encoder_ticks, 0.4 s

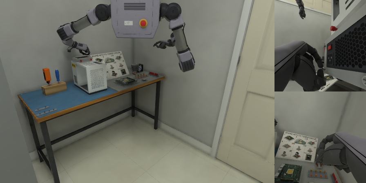R joints -7 21 136 62 -65 -6, 418 -141 1111, 13 60 -79, 75 46 47, 0, tips 33 78 95, 26 110 121, 5 40 64, -11 38 58, -27 36 55. L joints 4 66 72 125 -73 -131, 463 551 1042, 64 -14 -76, 4 99 -16, 0, tips 16 -36 108, 21 -54 110, 5 -43 71, -11 -41 63, -27 -38 57. Torso joints 582. Base. Camera -1154 -150 1353, 92 11 -38, 13 -99 1
1969,2289,3599,2757,1305,1980,0,33,78,95,26,110,121,5,40,64,-11,38,58,-27,36,55,2095,2800,2862,3469,1217,555,0,16,-36,108,21,-54,110,5,-43,71,-11,-41,63,-27,-38,57,582,0,0,2048

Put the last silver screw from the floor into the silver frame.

1969,2288,3599,2756,1304,1980,0,33,78,95,26,110,121,5,40,64,-11,38,58,-27,35,55,2097,2794,2859,3464,1215,553,0,16,-38,108,22,-53,109,5,-43,71,-11,-41,63,-27,-38,57,582,0,0,2048
